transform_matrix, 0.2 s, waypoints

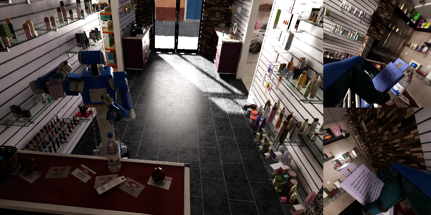R 635 -189 1510, 87 31 -38, 34 -94 0, 79, tips 16 0 124, 21 94 126, 4 94 125. L 573 123 1195, 87 -32 -37, -35 -94 0, 55, tips 16 -11 125, 21 -80 125, 4 -80 125. Base. Camera 1906 206 2113, -83 18 -53, 21 98 1
right matrix: 0.359 0.337 0.870 0.635 0.129 -0.941 0.311 -0.189 0.925 0.001 -0.381 1.510; gripper: 0.079; thumb: 0.016 0.000 0.124; index: 0.021 0.094 0.126; middle: 0.004 0.094 0.125
left matrix: 0.341 -0.349 0.873 0.573 -0.131 -0.937 -0.324 0.123 0.931 -0.004 -0.365 1.195; gripper: 0.055; thumb: 0.016 -0.011 0.125; index: 0.021 -0.080 0.125; middle: 0.004 -0.080 0.125
base: 0.000 0.000 0.000

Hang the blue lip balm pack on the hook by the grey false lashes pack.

right matrix: 0.360 0.337 0.870 0.637 0.130 -0.942 0.311 -0.188 0.924 0.001 -0.383 1.509; gripper: 0.064; thumb: 0.017 0.017 0.124; index: 0.021 0.081 0.127; middle: 0.004 0.089 0.125
left matrix: 0.343 -0.349 0.872 0.575 -0.132 -0.937 -0.323 0.124 0.930 -0.004 -0.368 1.194; gripper: 0.040; thumb: 0.016 -0.027 0.123; index: 0.021 -0.069 0.124; middle: 0.004 -0.074 0.124
base: -0.030 0.031 0.000
